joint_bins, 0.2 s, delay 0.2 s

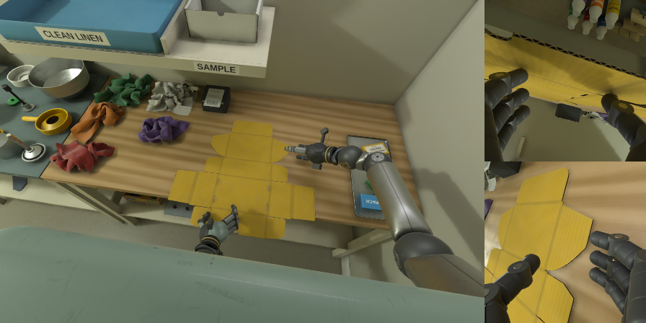R joints 25 19 -17 58 -52 -12 143, 647 -127 65, 44 65 -62, 32 -76 -57, 54, tips 0 -37 145, 23 35 146, 0 35 146, -23 34 146. L joints -9 30 -73 102 63 -31 -54, 357 123 27, 79 0 -61, -15 97 -19, 80, tips 0 50 145, 23 -48 147, 0 -48 147, -23 -48 147. Torso joints 903. Base. Head 8 59. Camera 120 9 814, 51 8 -86, 15 -99 0

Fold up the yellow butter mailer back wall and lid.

145 124 123 92 124 148 116 110 128 128 128 128 128 128 128 128 128 128 128 128 128 127 128 123 126 130 132 163 128 128 128 128 128 128 128 128 128 128 128 128 128 128 128 128 128 128
